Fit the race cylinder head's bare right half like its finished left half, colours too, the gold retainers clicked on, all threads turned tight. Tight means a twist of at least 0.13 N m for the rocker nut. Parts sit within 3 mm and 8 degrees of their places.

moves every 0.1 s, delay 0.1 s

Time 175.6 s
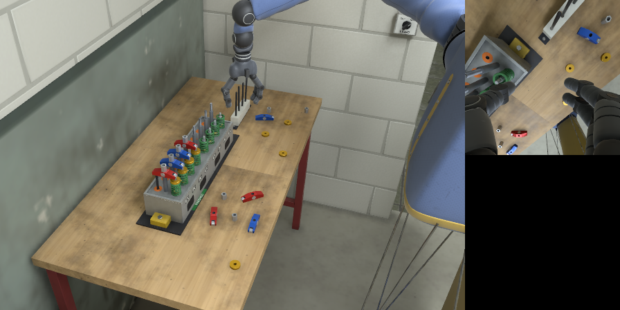C537 R511743669502600500594499534086t500439677i515548677m485549678e610617685

R520518507500499500500t500509500i500488486m500488485
R520518507t500511494i500489491m500489490
R520519506500499501500t500512489i500497497m500496495
R519520506t500512485i500496499m500498498
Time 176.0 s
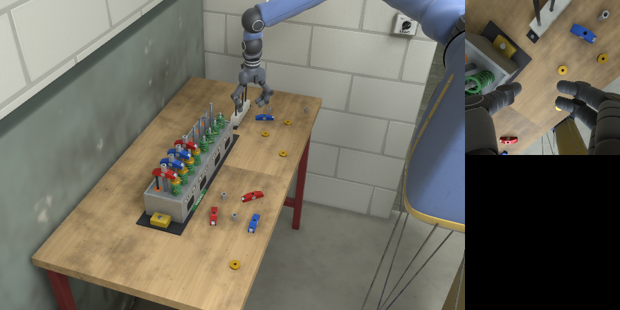C537 R521753673501600500593499535055t500453674i515531660m485532661e618621688

R519520506500499500500t500512487i500498500m500497499e509509504
R519521506t500510492m500497500
R517521506t500504500m500499500
R517522505500499501500t500496504i500497499m500498499
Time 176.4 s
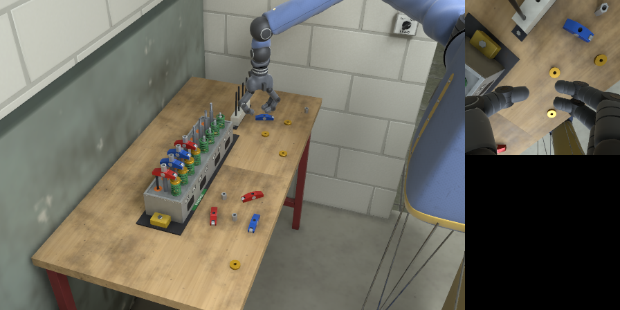C537 R529763676501600500593499537038t500468659i515528660m485529660e623625690

R515522504t500498500i500499500m500499500
R514524504t500501497
R512524504t500503497
R508522501t500503499i500501500
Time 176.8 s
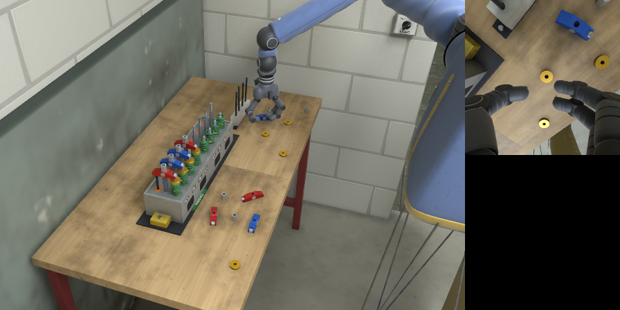C537 R535772678501600499593500538039t500466660i515527660m485528660e627630692

R505518500501499501500t500503500
R502510499
hold
hold
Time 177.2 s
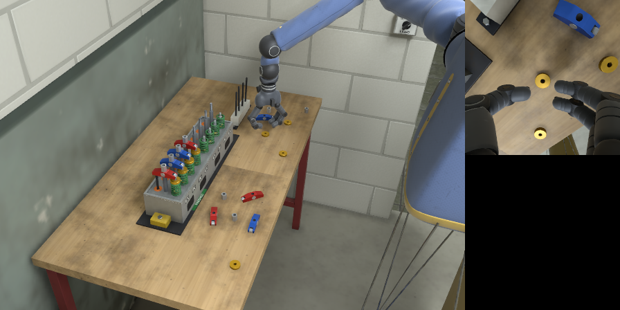C537 R537781679500600500592500539035t500470659i515528660m485528660e628635692

R501498499
R501499499
R501506500e492503499
R500513501
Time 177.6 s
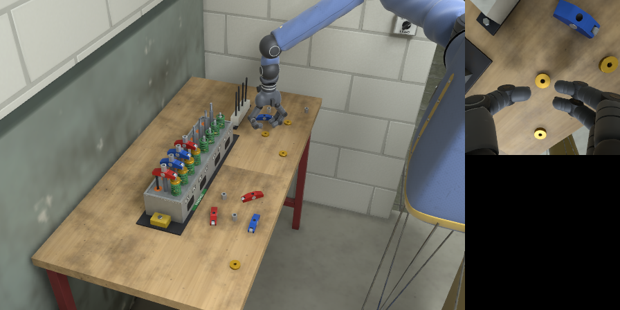C537 R537781679500600500592500538035t500470659i515528660m485528660e628635692

R500519501
R501522501
R501518501500501500500
R500511499
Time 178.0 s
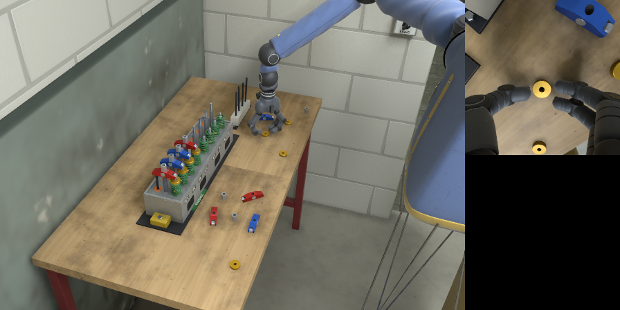C537 R537790680500600500592500538035t500470659i515528660m485528660e625638691

R501505498
hold
Rt500504500i500496500m500496500
Ri500496501
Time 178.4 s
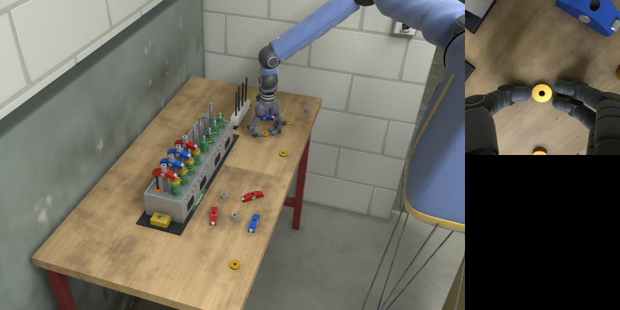C537 R537792680500600500593500538035t500470658i515528659m485528660e624640691

Rt500504500i500496501m500496501
Rt500503501i500496501m500496501
Ri500496501m500496501
Rt500498500i500501500m500495500
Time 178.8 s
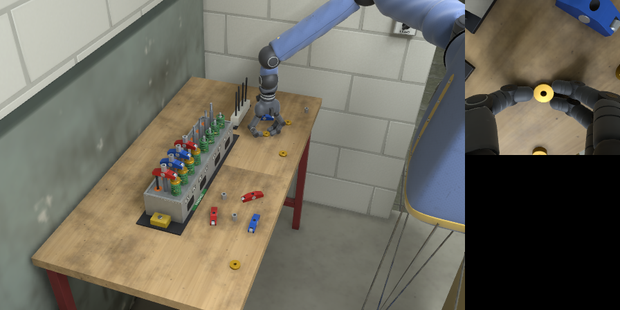C537 R537792680500600500593500538026t500475659i515523660m485523660e624640691

Ri500501500m500499500
Rt500501499i500498500
Rt500505498i500496499m500498499
Rt500507498i500495499m500497499
hold
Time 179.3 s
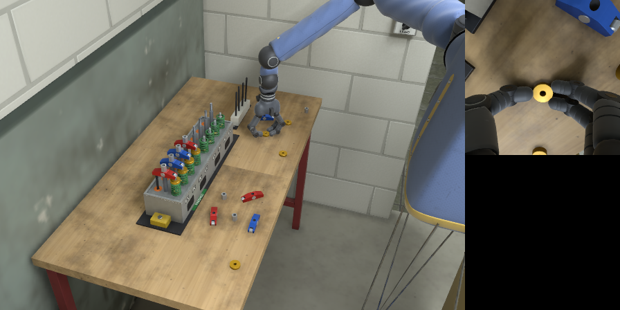C537 R537792680500600500593500538025t500474658i515522659m485521660e624640691

Ri500495499m500496499
hold
Rt500505498
hold
R501495498
R503487497
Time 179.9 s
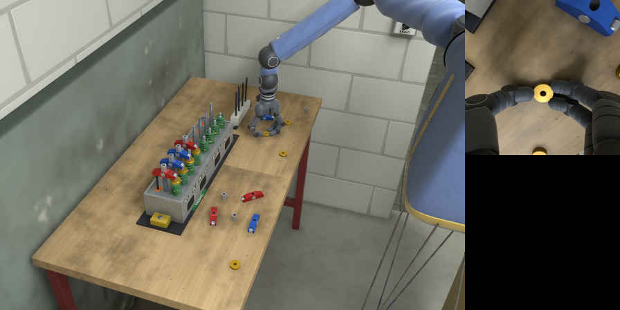C537 R537792680500600500593500538023t500476658i515522660m485521660e624640691

R503476489
R501468476
R495465465t500506498i500494498m500495498e494485499
R487466460
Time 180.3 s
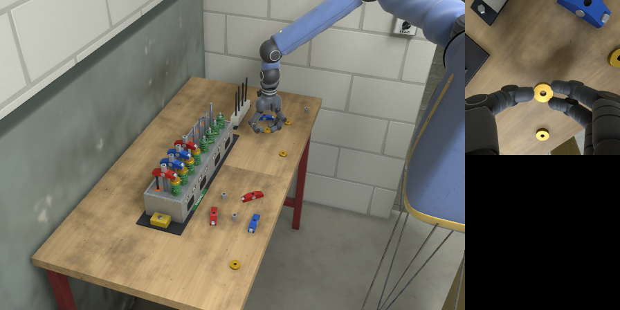C537 R537782673500600500593500538023t500476658i515522660m485521660e627636692

R481469459
R478472459
R477473461
R475473460e468489486
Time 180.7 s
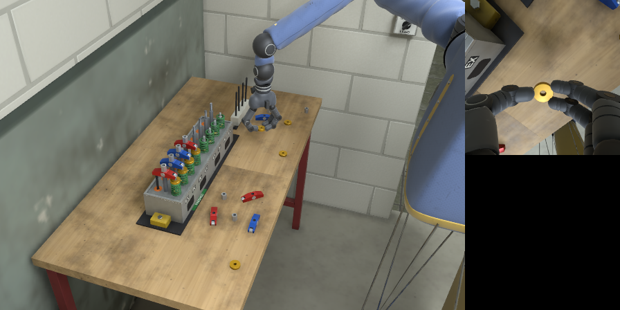C537 R528769656500600500593500538023t500476658i515522660m485520660e619630689

R474475461e467487485
R472476461e466491483
R470477462
R468478462
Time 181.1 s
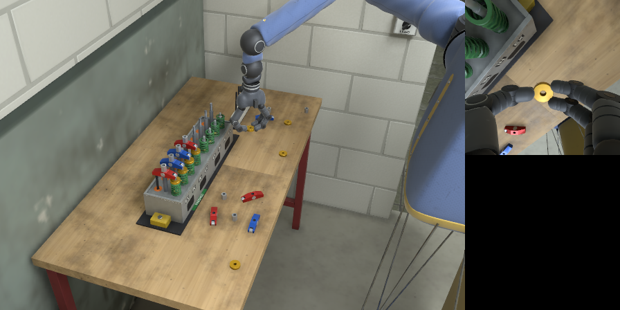C537 R516759640500600500593500538023t500476658i515522660m485520660e606625683

R465478464
R463481466
R461483469500499500500e462493473
R458485471
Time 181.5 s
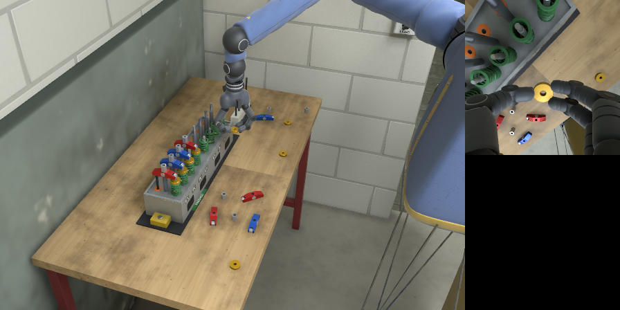C537 R500751626500600500593500538023t500476658i515522660m485520660e590622674

R456490477
R455496485
R460500493
R471502499
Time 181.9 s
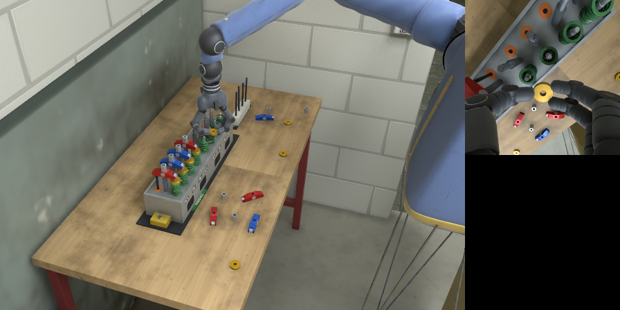C537 R480748618501600500592500538023t500476658i515522660m485520660e574621661

R484502501
hold
hold
hold
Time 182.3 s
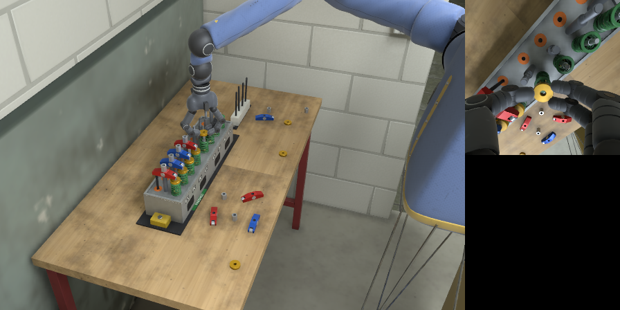C537 R474749618500600500592500538023t500476658i515522660m485520660e568622656

R500499499
R500501499
R501504498501500500500
R501506498
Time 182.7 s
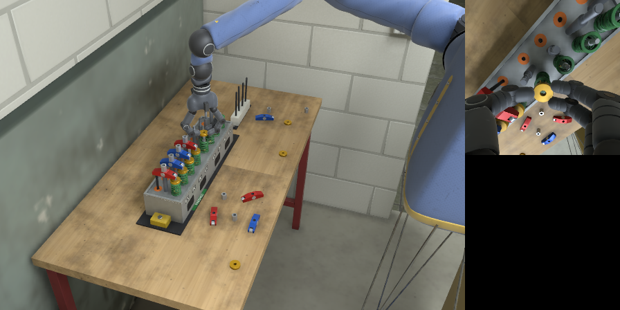C537 R474750618500600500592500538023t500476658i515522660m485520660e568623656

R501507498
R501504499
R501501499
hold
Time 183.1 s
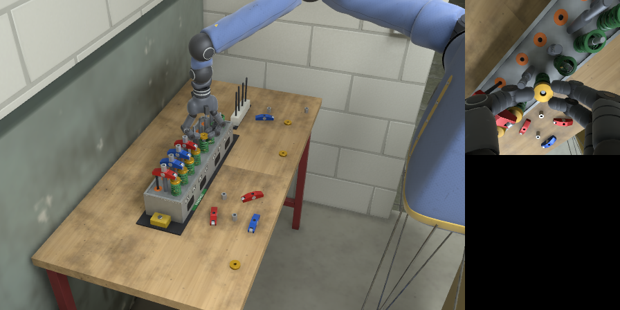C537 R474753618500600501592500538023t500476658i515522660m485520660e567624656

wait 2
R501501498t500504499i500494497
R501504499
R501505499m500496498
R501504499t500503499i500496498m500497498
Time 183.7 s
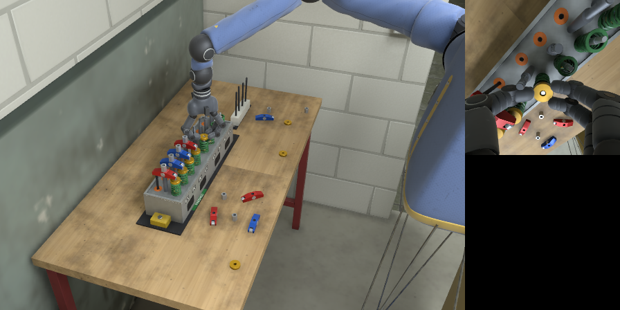C537 R474754618500600501592500538023t500475659i515522660m485520660e567625656

Rt500501500i500499500m500499500
Rt500499500i500501500m500501500
Rt500498500i500502500m500502500
Rt500497500i500504500m500504500
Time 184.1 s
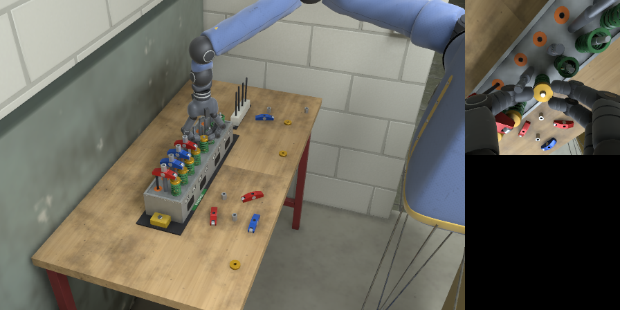C537 R474755618500600501592500538024t500475659i515522660m485520660e567626656

Rt500497500m500504500
R500499498
Rt500499500m500503500
Rt500501500
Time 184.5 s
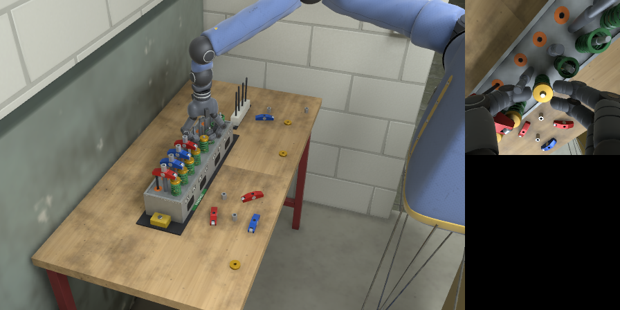C537 R474755618500600501592500538031t500471659i515526660m485525660e567626656

R501497499t500501500
R501495500t500506500i500496500m500495500
Rt500506500i500495500
Ri500495500m500495500
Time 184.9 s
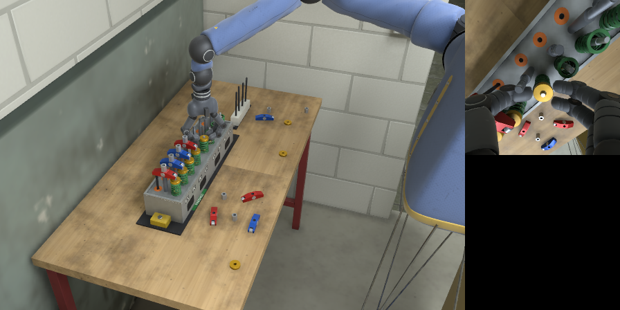C537 R474755619500600501592500538027t500474659i515524660m485524660e567626656

R501499499t500498500i500495500m500495500
Ri500495500m500499500
Rt500503498i500497499m500497499
Rt500513493i500492495m500491495
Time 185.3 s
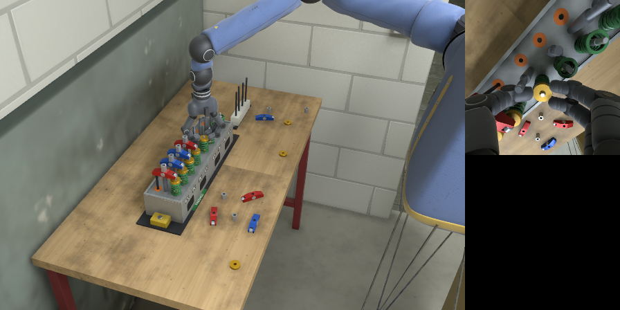C537 R474754619500600501592500538023t500474659i515519660m485521660e567626656

Rt500517491i500489494m500488494
Ri500489494
R501503498t500517492i500487494m500486493
R501507498
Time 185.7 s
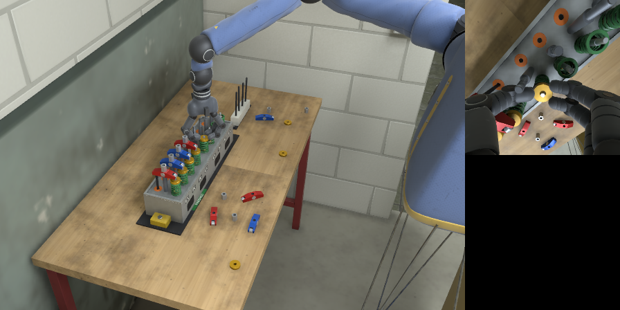C537 R474755619500600501592500538022t500476658i515520660m485521660e567626656

R501510498t500519491i500485493m500484492
R501513499t500521489i500483492m500482491
R501515499t500523487i500481490m500480490
R502517499
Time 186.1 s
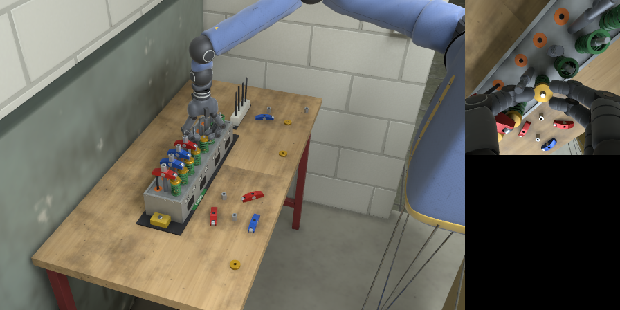C537 R474755619500600501592500538022t500476658i515520660m485521660e567626655

hold
R501515499i500481491
R501510499
R502504499e500500500
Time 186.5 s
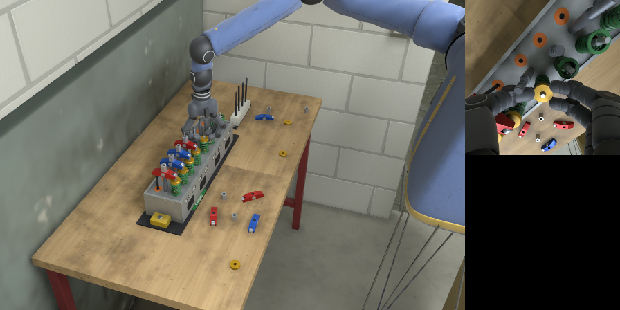C537 R474755619500600501592500539022t500476657i515520659m485522659e567627655

R502500499
R501497499
R501496498
R502496498
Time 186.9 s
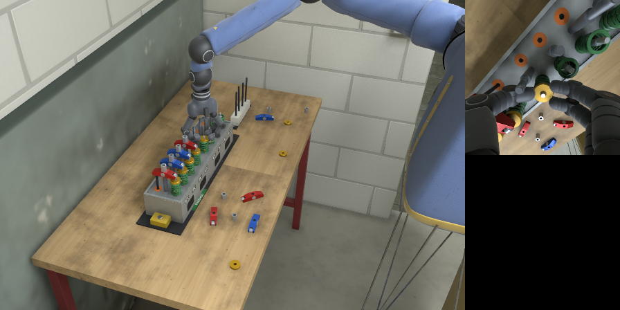C537 R474755619500600501592499539022t500477658i515520660m485522660e567625655

hold
R501496499t500520488i500483491m500481490
Rt500522486i500481489m500480489
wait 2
R501497498
R501498499t500517490i500485492m500484492
R501499499t500506497i500495498m500494498
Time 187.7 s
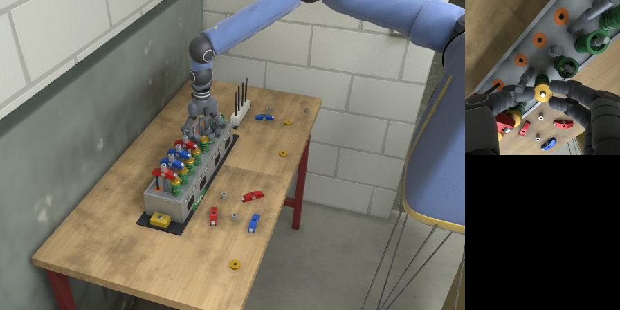C537 R474755619500600501592500539021t500477659i515520660m485521661e567625656

Rt500499500i500501500m500501500
Rt500498500i500502500m500502500
Rt500496500i500504500m500504500
Rt500496500i500504500m500504500
R501499498i500503500
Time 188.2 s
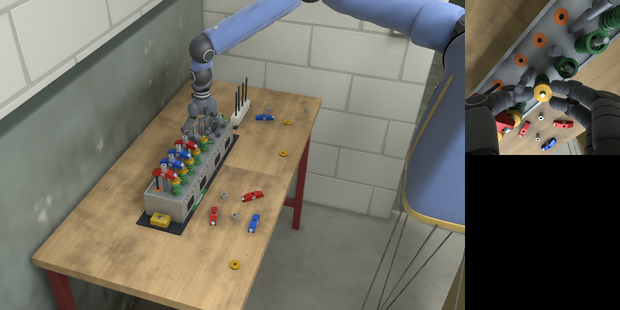C537 R474755619500600501592500538025t500474659i515521660m485523661e567625656

Rt500499500i500503500
R501497498t500498500i500504500m500503500
R501488498i500504500
R502479499500501500500m500502499
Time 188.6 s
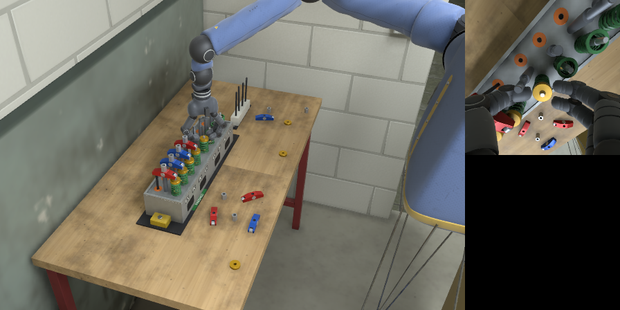C537 R474754619500600501592500538033t500471659i515526661m485527661e567625656

R509471502500503500500
R519471505500506500500
R534487510500512500500
R545505513500518500500
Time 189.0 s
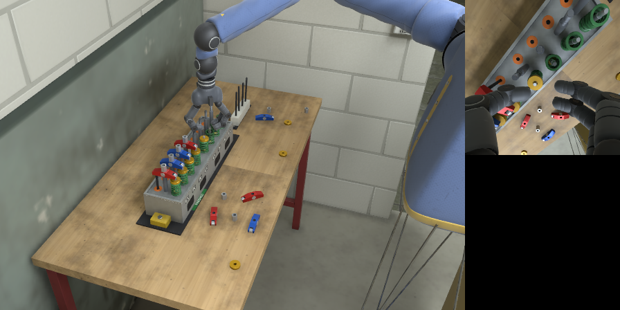C537 R478744620500600501594500534035t500470659i515528661m485528660e572619660

R549517515500522499500
R548519515500524499500e531515525
R547521514500526499500
R546520513500527499500
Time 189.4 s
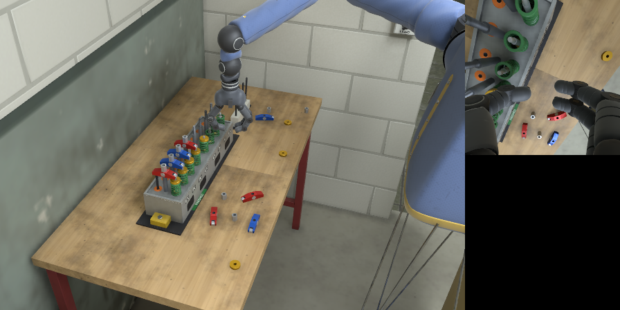C537 R498750626500600501600500503035t500470659i515528661m485528660e587624673

R547522514500528499500
R547522514500529500500
R546522514499529500500
R545523514499528500500e538516518
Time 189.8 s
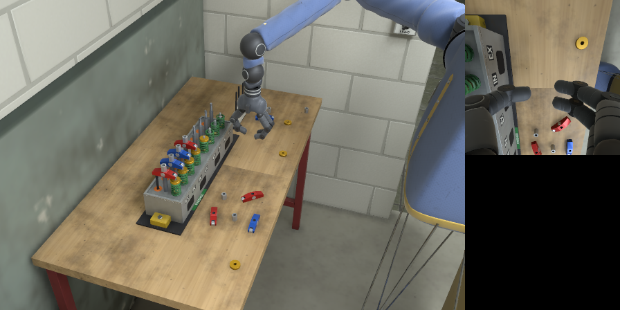C537 R521761633500600501590501457035t500470659i515528661m485528660e604632683

R546524513500526499500
R545524513500524499500
R544525513500522500500
R541524512500518500500
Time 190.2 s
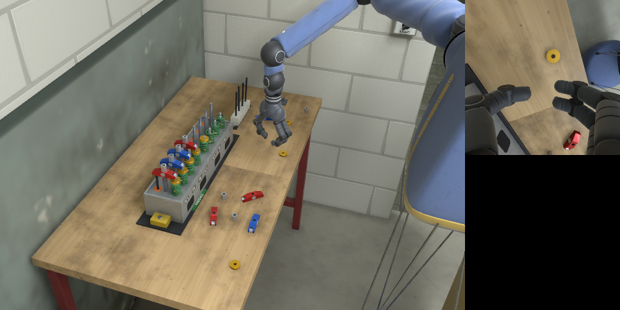C537 R541772640500600500567500426035t500470659i515528661m485528660e621638690

R530519508500512500500
R519514505500507500500
R509507501
hold
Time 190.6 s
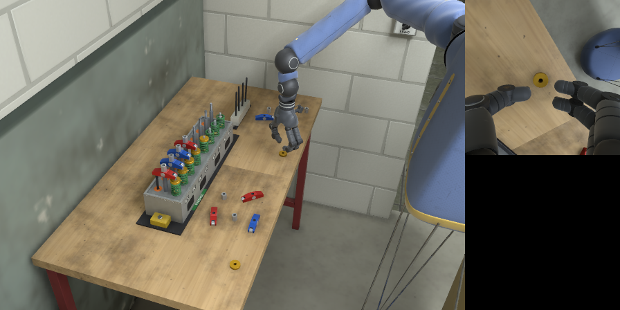C537 R552781643500600500554500416035t500470659i515528661m485528660e633644693

R500498499
hold
hold
hold
R501506500
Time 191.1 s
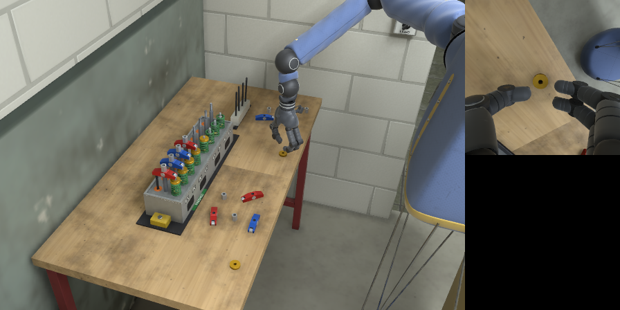C537 R552781643500600500554500416035t500470659i515528661m485528660e634644693

R501514501e495505498
R501521502
R500522502
R501518500
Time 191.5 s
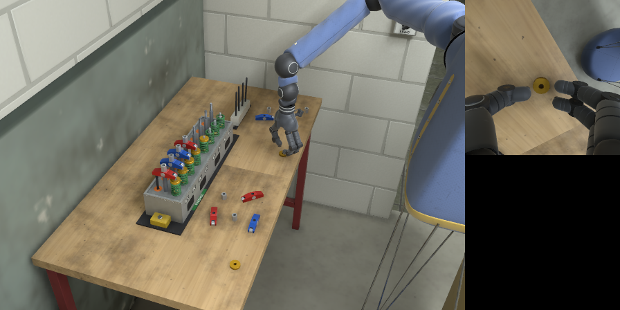C537 R552785644500600500554500416035t500470659i515528661m485528660e632646693

R500511499
R501505498
hold
Rt500506500i500495500m500495500
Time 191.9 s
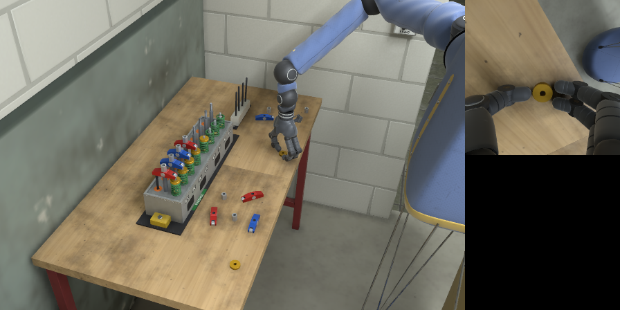C537 R552792644500600500554500416035t500470658i515528660m485528660e631649692

hold
hold
Rt500503501i500496501m500496501
Rt500497501i500501501m500496501
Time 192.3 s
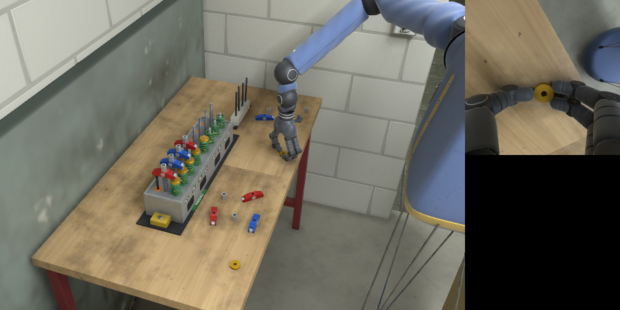C537 R552792644500600500554500416026t500475658i515524659m485523659e631649692

Rt500498500i500500501m500500501
Rt500500499i500499499m500500499
Rt500504498i500497499m500499499
Rt500506498i500496499m500497499
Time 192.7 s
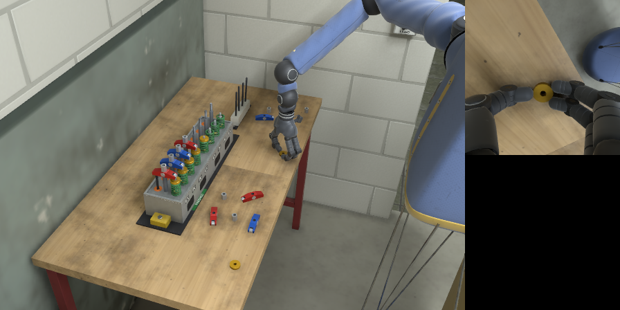C537 R552792644500600500554500416026t500474658i515523660m485522660e631649692

Rm500497499
Rt500505499i500495499m500496499
hold
hold
R501490500m500495499
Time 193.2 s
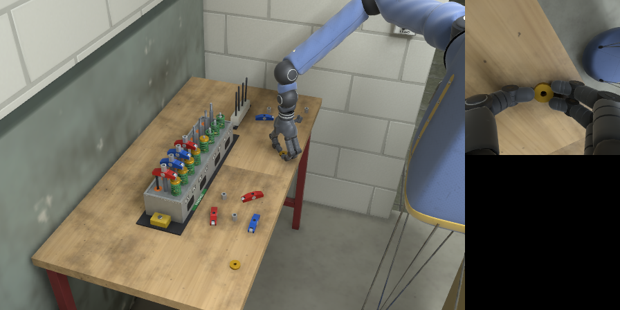C537 R552792644500600500554500416023t500476657i515522659m485521659e631649692

R499479499
R489466497
R479458494e488481498
R468457492t500505498i500495498
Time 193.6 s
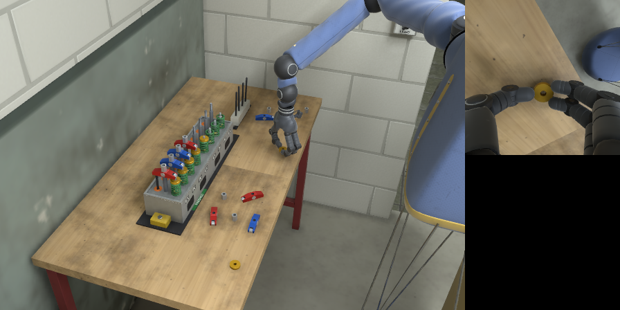C537 R552787645500600500554500416023t500476658i515522660m485521660e632646693

R462461491t500506498
R459467491i500494498m500495498
R456467491t500504499i500496499m500496499
R456470491e464486486
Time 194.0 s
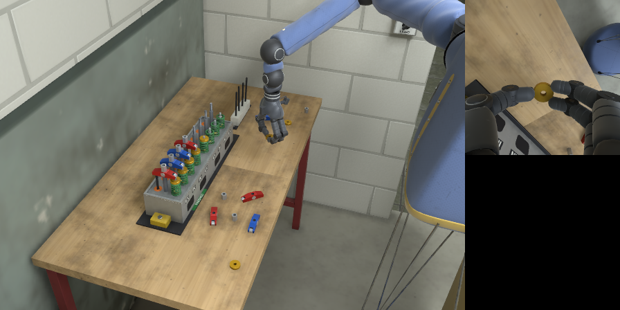C537 R535768642500600500554500416023t500476658i515522660m485521660e621639690

R455471491m500496498e463485485
R455473490
R454473489e462483480
R454475489e459475476
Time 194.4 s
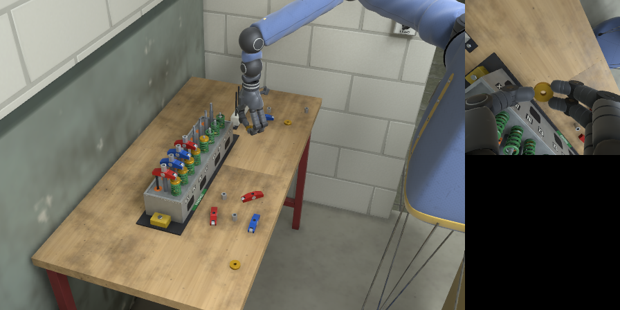C537 R515756638500600500554500416023t500476659i515522660m485521660e605632683

R452475490e459481474
R451476490e463488475
R453481490e464495474
R459490491e467500475
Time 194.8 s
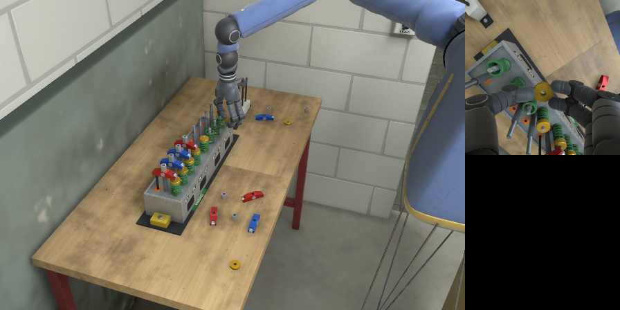C537 R494746635500600500554500416023t500476659i515522660m485521660e588623673

R466500492e472505478
R482511496t500505498i500495498e481511485
R495516498i500496498e492512494
R501510499t500504498e498509499
